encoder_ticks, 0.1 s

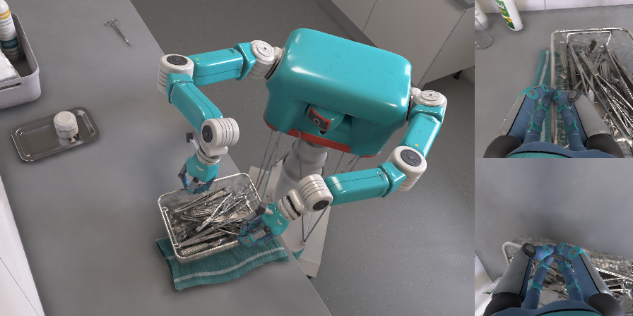R joints 95 63 -64 88 -96 104 135, 556 -323 996, 21 -21 -96, 5 98 -20, 3, tips 0 -9 122, 6 0 123, 0 8 122, -6 0 122. L joints 105 12 -70 45 -89 45 -41, 650 -157 1001, 48 -62 -62, -29 -78 56, 0, tips 0 1 120, 7 0 121, 0 -10 125, -5 0 122. Torso joints 320. Camera 1190 -159 2030, -60 -6 -80, -27 95 13
3128,2769,1317,3049,961,3228,3582,3,0,-9,122,6,0,123,0,8,122,-6,0,122,3238,2182,1253,2565,1031,2561,1584,0,0,1,120,7,0,121,0,-10,125,-5,0,122,320

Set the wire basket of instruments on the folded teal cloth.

3148,2703,1304,2975,940,3230,3572,0,2,14,105,-31,1,85,5,-27,90,23,1,97,3226,2180,1282,2499,1068,2576,1486,0,0,-20,102,-25,0,92,0,30,85,28,0,89,320
